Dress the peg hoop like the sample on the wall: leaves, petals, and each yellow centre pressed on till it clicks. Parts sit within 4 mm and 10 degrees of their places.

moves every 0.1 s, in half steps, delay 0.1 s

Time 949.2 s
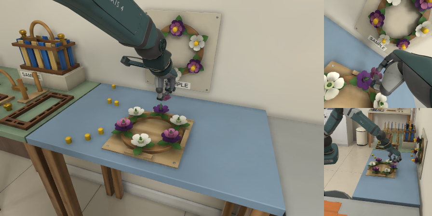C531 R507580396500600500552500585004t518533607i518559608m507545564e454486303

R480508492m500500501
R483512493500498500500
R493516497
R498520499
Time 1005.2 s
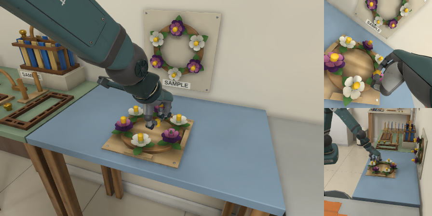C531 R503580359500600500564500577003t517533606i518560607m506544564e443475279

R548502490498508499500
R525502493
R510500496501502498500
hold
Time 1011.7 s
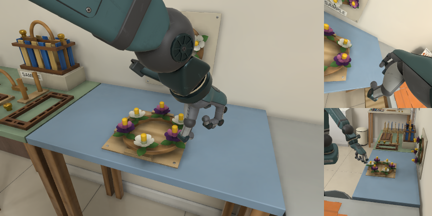C531 R523565331500600500583500556032t516514608i516579609m506543574e436472267

R495504513500496500500t502512499i502488499
R488508528500492500500i501489499
R481520546500488500500t501508499i501494499
R475530561500484500500t500501499i500499499
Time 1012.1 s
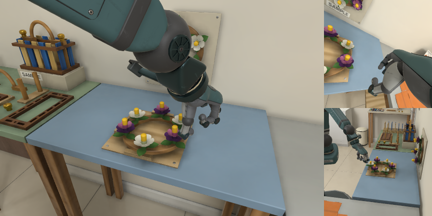C531 R522566334500600500581500559016t517524607i517568608m506543574e437473268

R471538570500482500500t499497499i500498499m500500499
R470538572500484500500t499497500i500498501m500500501
R473534565502486501500t500502500i500498501
R474528556500488500500t501504500m500500501
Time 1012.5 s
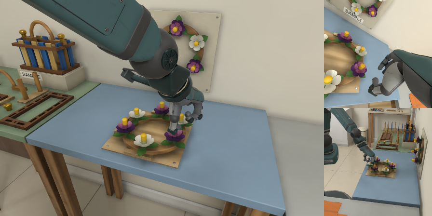C531 R516574348500600500573500568017t516523606i517567608m506543574e442474274

R480520542500490500500t501504500
R487512527t500501499i500497499m500500499
R492506514502498501500t500502500i500499500m500501500
Rt500501500i500498499m500500499
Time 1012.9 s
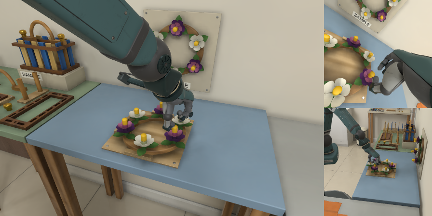C531 R513577355500600500569500573012t517527606i517565608m506543574e446475279

Ri500501500m500500501
hold
R500502500
R499512502
R497522501
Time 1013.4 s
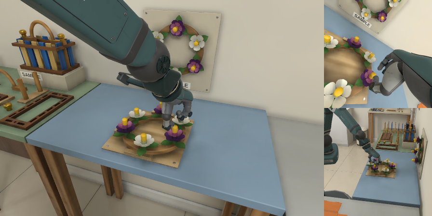C531 R513578356500600500569500573011t517528606i518565608m506543575e446475279

R498526499
R500522500
R500514500
hold
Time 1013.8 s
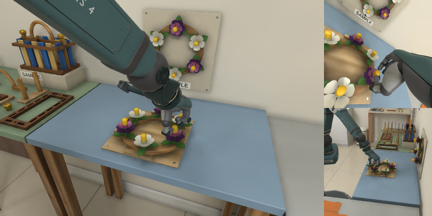C531 R513583356500600500569500573011t517528606i518566608m506543575e448476281

R500500500
Rt500505500i500495500
hold
hold
Ri501495500
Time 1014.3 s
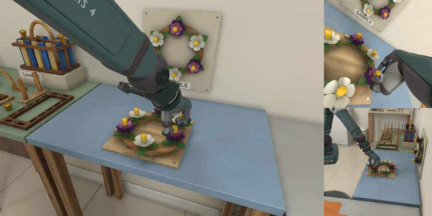C531 R513583356500600500569500573006t517531606i518562608m506543575e448476282

Rt500497500i500495500
Rt500498499i500499499m500500499
Rt501501498i501498498m500500497
Rt501503498
R499500502t501504499i501497499m500500497
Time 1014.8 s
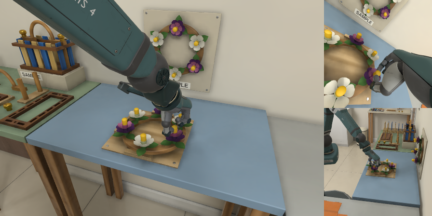C531 R513583356500600500569500573006t517531606i518559608m507543574e448476282

R495500507500498500500m500500497
R491498511500496500500i500496499m500500497
R489498515500494500500m500500497
R489498515m500500497
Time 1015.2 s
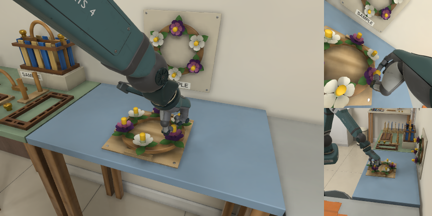C531 R512583357500600500568500573004t518533606i519559608m507543570e448476282

R494498508500498500500
R498498504m500500497
hold
hold
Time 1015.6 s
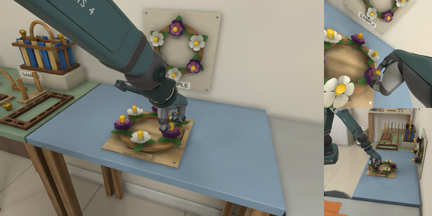C531 R510583359500600500566500575003t518533606i518559608m507543567e448476283

R501506498t499502499m500501499
R502512494
R503516493
R502512494500502500500
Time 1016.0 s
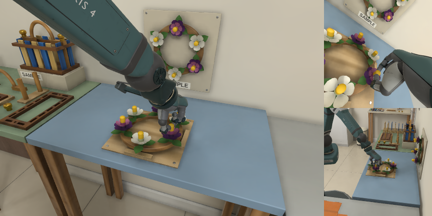C531 R511584359500600500566500575004t518533606i518559608m507544565e448477283

R502506496
hold
hold
Ri501497499
Rt500501500i500499500
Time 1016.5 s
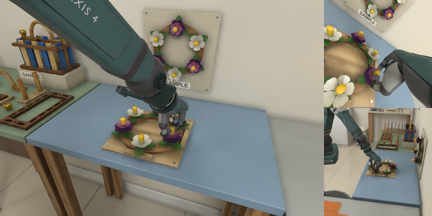C531 R511586358500600500567500574004t518532607i518559608m507544565e449477284

Rt500499500i500501500
Rt500497500i499503500
Rt500495501i500505499
hold
Rt500499500i500503500m500499503
Rm500499506
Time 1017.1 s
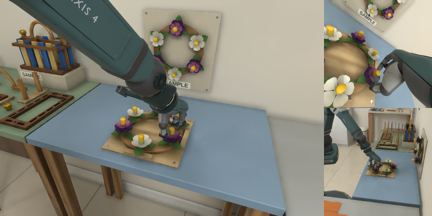C531 R511586358500600500567500574011t517528608i518564607m507544565e449477284

R500498500t500501499m500500506
R501486498m500500506
R503470493t499495500i499506500
R512460472500506500500t498486502i498514501m500500503
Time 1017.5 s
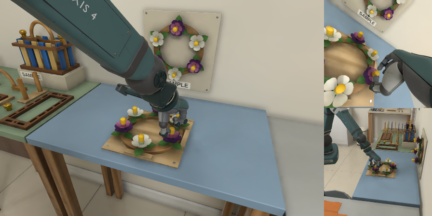C531 R511584358500600500567500574011t517529607i518565608m507544572e448477283

R524454447500512500500
R533450427500518500500t499491501
R536448418500520500500i499503500
R538450418500520500500
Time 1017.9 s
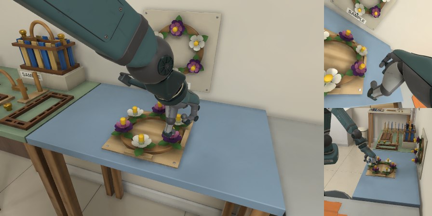C531 R516574346500600500574500567031t516515609i516578609m507544574e443474275

R537454422500520500500
R530466439500516500500
R521478459498510499500
R513490479
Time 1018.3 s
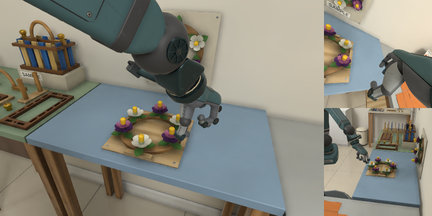C531 R522566333500600501582499557031t516515608i516579609m507544574e437473268

hold
R502500496
hold
hold
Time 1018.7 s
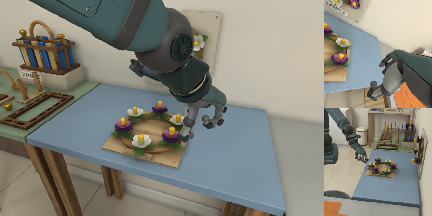C531 R523565331500600500582500557031t516515608i516579609m507544574e436472267

hold
hold
hold
hold
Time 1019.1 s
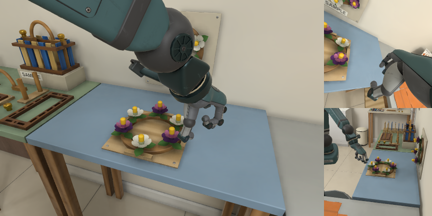C531 R523565331500600500582500557031t516515608i516579609m507544574e436472267

hold
hold
hold
hold
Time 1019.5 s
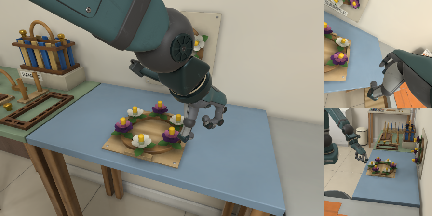C531 R523565331500600500582500557031t516515608i516579609m507544574e436472267

done
